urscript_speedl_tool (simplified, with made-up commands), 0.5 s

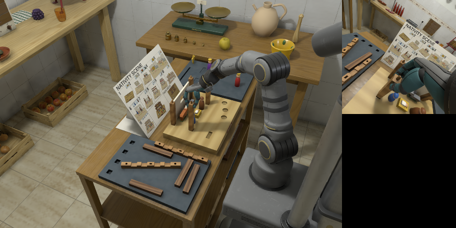R 48 861 1014, -10 97 -22, -88 1 48, 17, tips 13 22 105, 18 51 106, 3 52 106. Base. Camera 1052, -3 67 74, 100 5 0

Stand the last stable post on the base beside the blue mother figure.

speedl(in_tool([-0.006, -0.001, 0.025, 0.00, 0.00, 0.00]), a=5)
rq_move(248)
set_thumb([0.000, 0.000, 0.000])
set_index([0.000, 0.000, 0.000])
set_middle([0.000, 0.000, 0.000])
set_base([0.000, 0.000, 0.000])
